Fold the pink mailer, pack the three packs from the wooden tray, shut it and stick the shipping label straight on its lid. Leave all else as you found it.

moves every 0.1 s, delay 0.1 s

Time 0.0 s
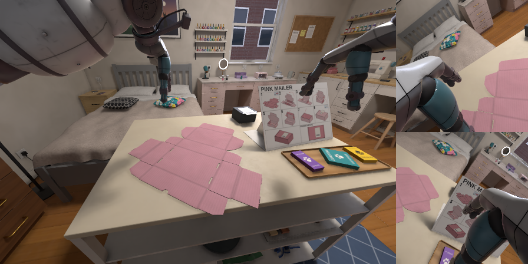C530 R595526349500600500484500599119t521486652i530630654m506630655e669503237 L470529374500600500516500401119t522514652i530370654m506370654e381516293 E492530

hold
E507502
E527507
E556514
E588521
E618528
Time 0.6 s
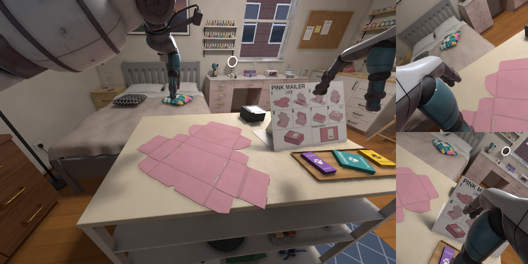C531 R606525340500600500493500600119t521486652i530630654m506630655e669502222 L483528376500600500507500400119t522514652i530370654m506370654e388516304 E497531

E641534
E657538
E664540
E661540
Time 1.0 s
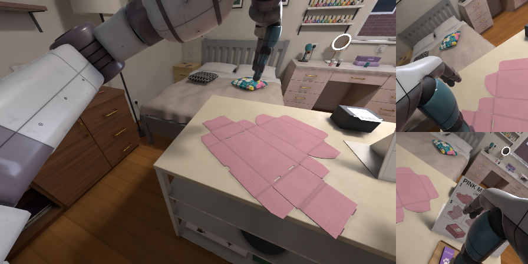C539 R649523271500600500546500589119t521486652i530630654m506630655e641500137 L563525365500600500454500411119t522514652i530370654m506370654e443513353 E528539

E650537
E630532
E603525
E570517
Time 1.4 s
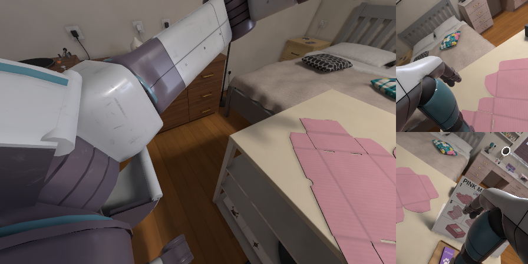C548 R643519174500600500591500542119t521486652i530630654m506630655e556496073 L633522302500600500409500458119t522514652i530370654m506370654e531510365 E565548

hold
hold
hold
hold
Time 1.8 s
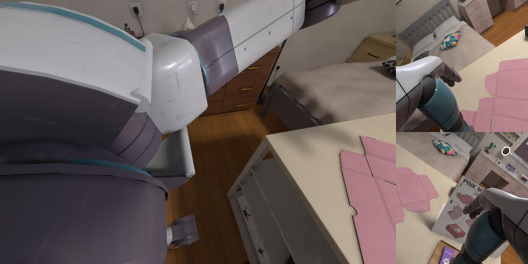C551 R626518144500600500598500520119t521486652i530630654m506630655e517495065 L646521270500600500402500480119t522514652i530370654m506370654e561509355 E579551

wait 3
B500501499
B498504496
B496509492
B494514488
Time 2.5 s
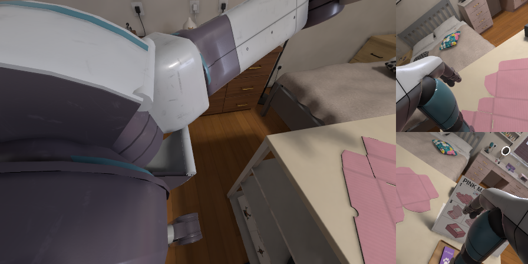C551 R625519142500600500598500519119t521486652i530630654m506630655e515495065 L646521269500600500402499481119t522514652i530370654m506370654e562509355 E579552

B493519484
B491524479
B490528476
B488531473
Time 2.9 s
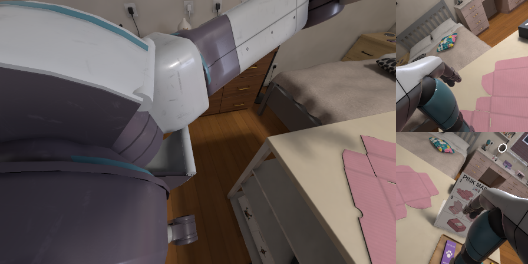C551 R625518142500600500598500519119t521486652i530630654m506630655e515495065 L646521269500600500402500481119t522514652i530370654m506370654e562509355 E579552

B487533470
B486536468
B486538467
B486538466
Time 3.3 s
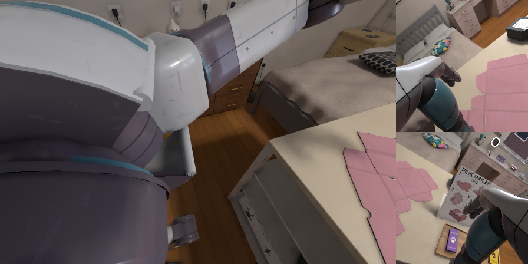C551 R625518142500600500598500519119t521486652i530630654m506630655e516495065 L646521269500600500402500481119t522514652i530370654m506370654e562509355 E579552

B486538466
B486538467
B486537468
B487535469
